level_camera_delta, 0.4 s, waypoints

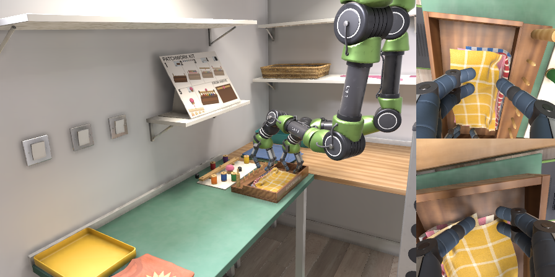R 379 632 1557, 3 100 -3, 77 -4 -64, 27, tips 0 -22 145, 12 22 147, -12 22 147. L 214 547 1405, -1 100 0, -80 -1 60, 27, tips 0 23 146, 12 -21 147, -12 -22 147. Base. Camera 670, -2 28 96, 100 6 0

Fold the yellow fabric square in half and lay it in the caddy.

R500505501500500500500t500500500i500500500m500500500 L500500500500500500499t500500500i500500500m500500500
